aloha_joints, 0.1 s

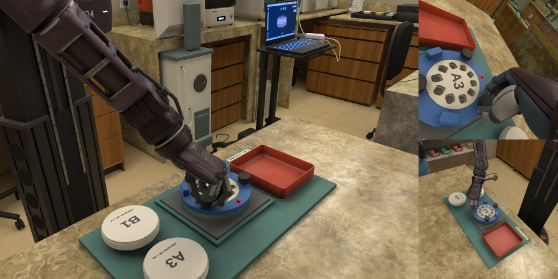R joints 98 46 -148 99 16 -22 101, 510 -235 65, -1 -1 -100, 97 26 -1, 16, tips 13 24 104, 20 53 105, 4 53 105, -9 36 47, -18 35 43. Torso joints 791. Base. Camera 699 -678 427, -34 82 -45, 92 39 0
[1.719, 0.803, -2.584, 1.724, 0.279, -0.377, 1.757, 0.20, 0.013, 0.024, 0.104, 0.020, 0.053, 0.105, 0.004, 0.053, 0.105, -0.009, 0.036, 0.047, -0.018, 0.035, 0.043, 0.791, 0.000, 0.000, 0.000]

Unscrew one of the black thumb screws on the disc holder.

[1.717, 0.818, -2.580, 1.694, 0.269, -0.284, 1.675, 0.02, 0.015, 0.052, 0.092, 0.018, 0.040, 0.100, 0.004, 0.040, 0.099, -0.009, 0.036, 0.047, -0.018, 0.035, 0.042, 0.791, 0.000, 0.000, 0.000]
